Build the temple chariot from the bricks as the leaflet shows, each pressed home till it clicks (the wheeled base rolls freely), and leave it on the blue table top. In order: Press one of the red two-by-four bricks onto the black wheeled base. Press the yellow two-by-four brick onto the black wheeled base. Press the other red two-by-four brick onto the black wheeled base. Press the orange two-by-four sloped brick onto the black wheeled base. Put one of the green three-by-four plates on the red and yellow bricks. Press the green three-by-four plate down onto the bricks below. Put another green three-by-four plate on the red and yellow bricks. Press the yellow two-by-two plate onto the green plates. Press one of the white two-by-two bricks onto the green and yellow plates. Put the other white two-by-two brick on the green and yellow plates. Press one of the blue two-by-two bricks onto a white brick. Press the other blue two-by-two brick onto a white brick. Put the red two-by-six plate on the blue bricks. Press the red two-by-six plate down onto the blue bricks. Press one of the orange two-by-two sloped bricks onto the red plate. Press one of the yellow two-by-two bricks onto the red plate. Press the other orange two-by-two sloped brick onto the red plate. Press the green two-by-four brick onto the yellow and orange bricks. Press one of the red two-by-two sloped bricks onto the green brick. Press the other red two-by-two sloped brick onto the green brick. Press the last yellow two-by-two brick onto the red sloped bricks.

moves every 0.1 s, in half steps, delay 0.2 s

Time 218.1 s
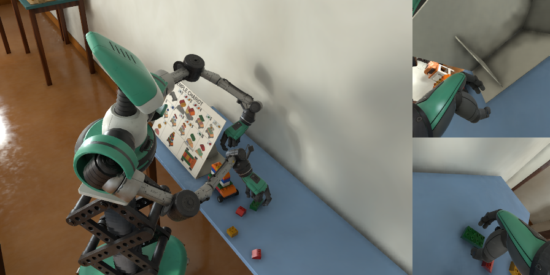C539 R560812538500600500586500449052t515514624i523581626m506581625r490540566l479539559e486762482 L535801608500600501588500548041t515481624i524425625m506425625r490460566l479461560e489725649

R501518498t500504500i500495500m500495500
Ri500494500m500495500
Rt500504500i500494500m500495500
Rt500504500i500494500m500495500
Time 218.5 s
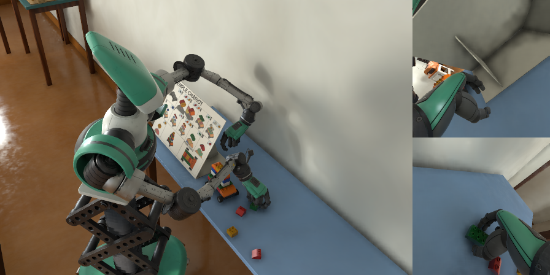C539 R560817538500600500586500449041t515519624i523575626m506574625r490540566l479539559e487761482 L535801608500600501588500548041t515481624i524425625m506425625r490460566l479461560e489725649

Rt500504500i500494500m500495500
Rt500504500i500494500m500495500
Rt500504500i500494500m500495500
R500496500t500499500i500499499m500498500
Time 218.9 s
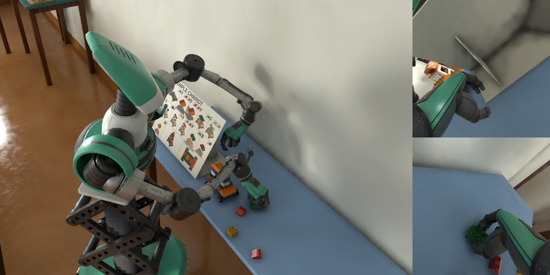C539 R560817538500600500586500449030t515523624i523568626m506568625r490540566l479539559e487761482 L535801608500600501588500548041t515481624i524425625m506425625r490460566l479461560e489725649

R500478500t501511497i500494498m500496498r500500499l500500499e510484493
R500456500t502523493i499489496m499492496r500500497l500500497e520468485
R499432502t503532490i498485496m499488495e527450479
R494416504502496501500t503529490i498485495r500500497e530442474
